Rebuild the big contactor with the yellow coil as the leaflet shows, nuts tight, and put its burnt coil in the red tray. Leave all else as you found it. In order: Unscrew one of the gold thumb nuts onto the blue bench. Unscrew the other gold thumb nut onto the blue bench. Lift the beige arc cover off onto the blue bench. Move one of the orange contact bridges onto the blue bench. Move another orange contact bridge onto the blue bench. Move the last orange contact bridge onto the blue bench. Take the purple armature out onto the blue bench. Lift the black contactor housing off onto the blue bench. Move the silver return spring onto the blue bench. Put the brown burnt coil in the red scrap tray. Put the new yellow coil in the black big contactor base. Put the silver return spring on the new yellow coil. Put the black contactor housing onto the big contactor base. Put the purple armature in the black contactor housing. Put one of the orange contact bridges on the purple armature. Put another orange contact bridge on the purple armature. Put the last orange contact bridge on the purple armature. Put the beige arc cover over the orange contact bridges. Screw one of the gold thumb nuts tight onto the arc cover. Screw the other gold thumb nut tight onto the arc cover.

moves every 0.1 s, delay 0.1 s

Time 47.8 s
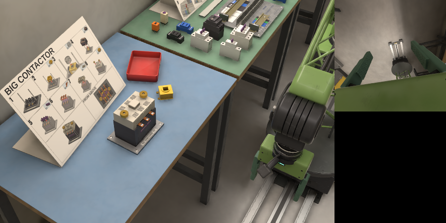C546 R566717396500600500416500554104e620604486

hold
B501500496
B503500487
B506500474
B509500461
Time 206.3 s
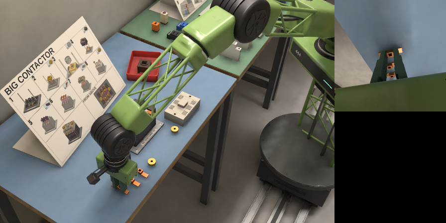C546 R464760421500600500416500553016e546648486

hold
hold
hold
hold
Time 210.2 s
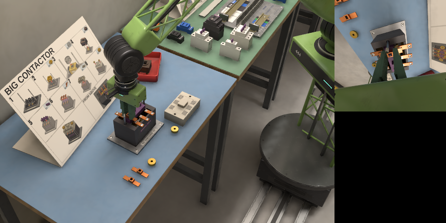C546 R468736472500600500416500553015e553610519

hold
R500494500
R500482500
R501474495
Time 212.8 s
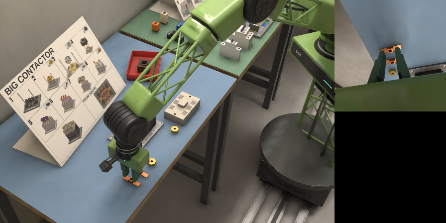C546 R471756428500600500415500553024e551635490

R500510500
R500512500
R500508500
hold
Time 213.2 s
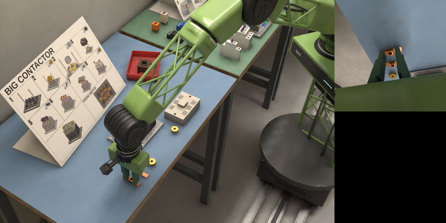C546 R471759428500600500415500553024e550637490

R500499500
R500500500500500500484
hold
hold
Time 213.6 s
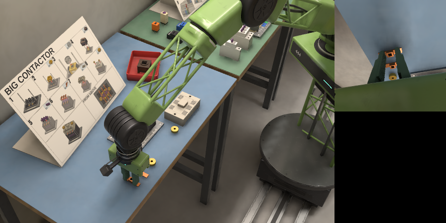C546 R471760428500600500415500553021e550638489

hold
hold
hold
hold
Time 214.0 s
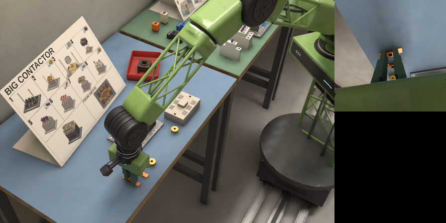C546 R471760428500600500415500553015e550638489

hold
R500487501
R500472502
R500459509
R500456517
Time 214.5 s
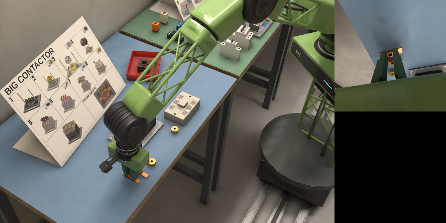C546 R471754429500600500415500553015e551634491

R500455527
R500458533
R500464540
R500469544
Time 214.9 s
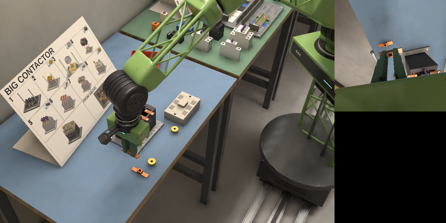C546 R471736439500600500415500553015e555621500

R501474547
R501480549
R500487551
R500496550
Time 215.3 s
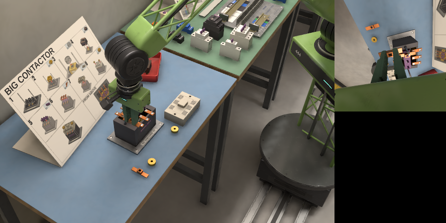C546 R472724459500600500415500553015e559607514

R500509542
R500518530
R500519517
R501514506
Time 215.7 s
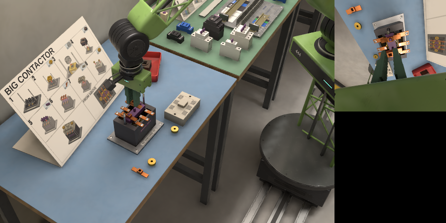C546 R472727477500600500415500553015e558602524

R500507501
hold
hold
hold
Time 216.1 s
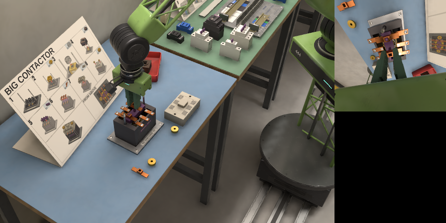C546 R472731479500600500415500553015e557603524

hold
R500501499
R501502499
R501504500
R500506500
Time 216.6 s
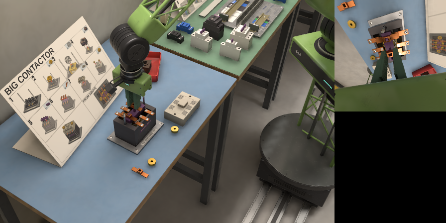C546 R472731478500600500415500553015e557603523

R500508500
R500509500
R500508500
R500507500
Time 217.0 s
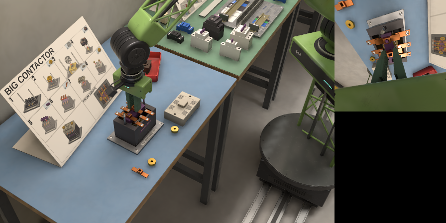C546 R472734479500600500415500553015e556605523

R500505500
hold
hold
R500501500500500500510
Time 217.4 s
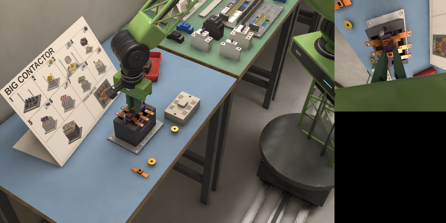C546 R472736479500600500415500553015e555606523

R500500500500500500509
hold
hold
R500494498
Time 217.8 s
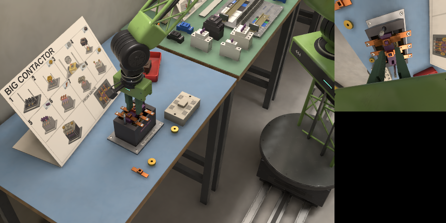C546 R472736479500600500415500553024e555606523

R500482496
R502475485
R504475469
R506484455
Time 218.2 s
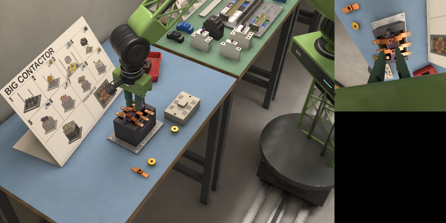C546 R473728474500600500415500553024e557604522

R506495450
R506508449
R506519450
R506528456
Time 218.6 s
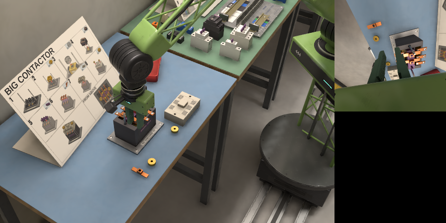C546 R475728453500600500415500553024e559608511

R505538463
R503544472
R502546481
R501540490
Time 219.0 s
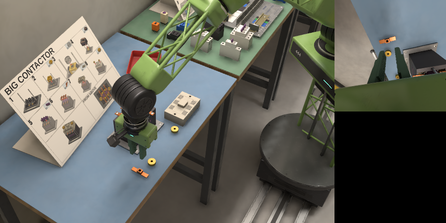C546 R477745438500600501415500553024e556620499

R501529496
R501516499
R500507500
R500502500
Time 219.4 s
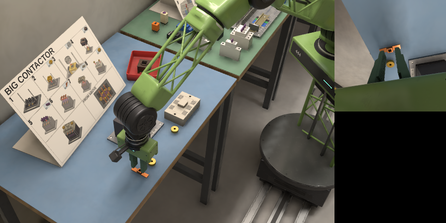C546 R477756436500600500415500553024e553628495

hold
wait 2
R501503500
R501506500
R501510499
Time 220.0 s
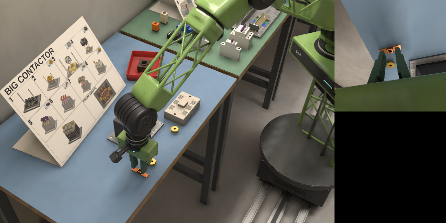C546 R477757436500600500415500553024e553628494

R500511500
R500508500
hold
hold
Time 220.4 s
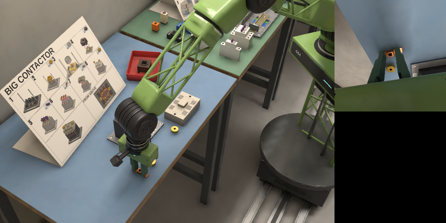C546 R478760436500600500415500553024e552630494

R500500500500500500484
hold
hold
hold
hold
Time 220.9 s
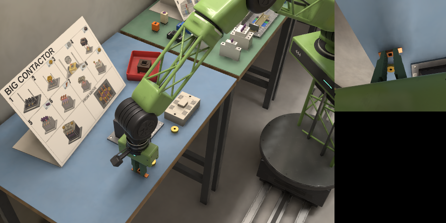C546 R478760436500600500415500553016e552630494

hold
hold
hold
R500486503
R499472507
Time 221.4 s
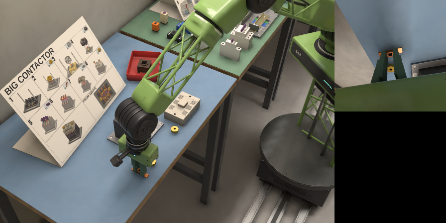C546 R478760436500600500415500553015e552630494

R499460518
R499459528
R499460537
R499464542
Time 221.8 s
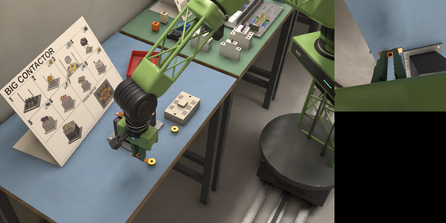C546 R477746443500600500415500553015e556619501

R499470546
R498473548
R498477550
R498483550
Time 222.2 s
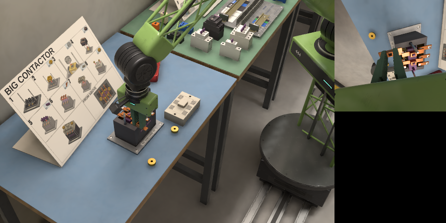C546 R477732463500600500415500553015e559606514

R498493547
R499502539
R499509524
R500509510
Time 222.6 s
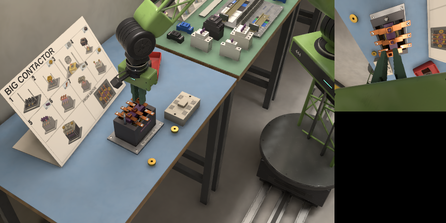C546 R476728482500600500415500553015e560599526

R500507502
hold
R500500500
hold
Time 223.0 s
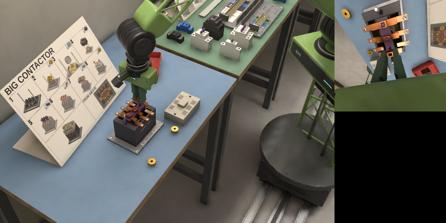C546 R476731485500600500415500553015e559599527

hold
hold
R500501500
R500502500500501500500
R501504500
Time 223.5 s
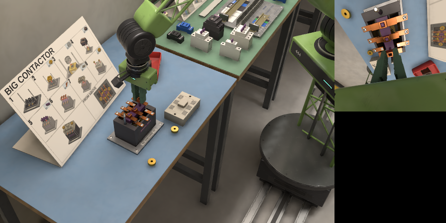C546 R476731485500600500415500553015e559599527

R501506500
R500508500
R499508500
R500508500
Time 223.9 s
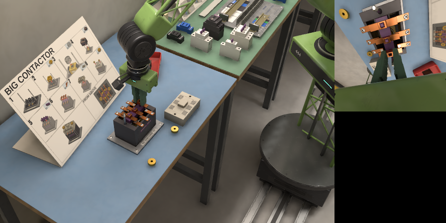C546 R476734485500600500416500554015e558600527

R500507500
R500505500
hold
hold
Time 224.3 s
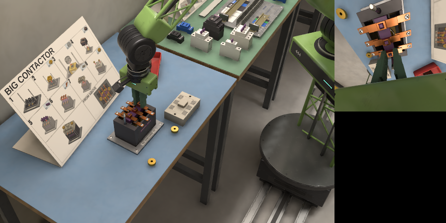C546 R476736485500600500416500553015e557602526

R500501500500500500510
R500500500500500500509
hold
hold
R500494500
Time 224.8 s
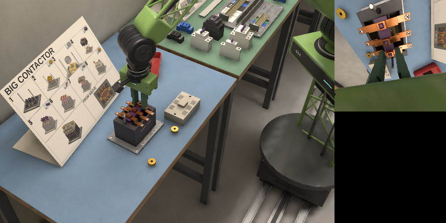C546 R476736485500600500416500554024e557602526

R500482500
R505474502
R513473506
R523482512500500500510
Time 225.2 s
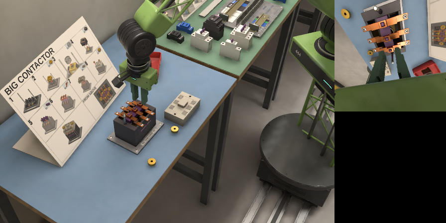C546 R477730485500600500416500554024e560598528

R534495517
R541509520
R543518520
R540524520
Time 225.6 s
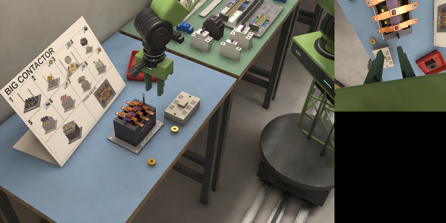C546 R490727492500600500416500554034e569589532

R538528519
R533530516
R526529512
R517523509
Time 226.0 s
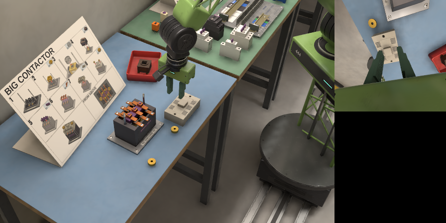C546 R507739500499600500416500554034e573586533

R509516505
R503510502
hold
R500500500
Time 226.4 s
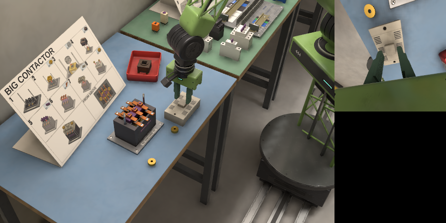C546 R512746502500600500416500553034e570588532

hold
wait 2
R501503500
R501506501
R501510501
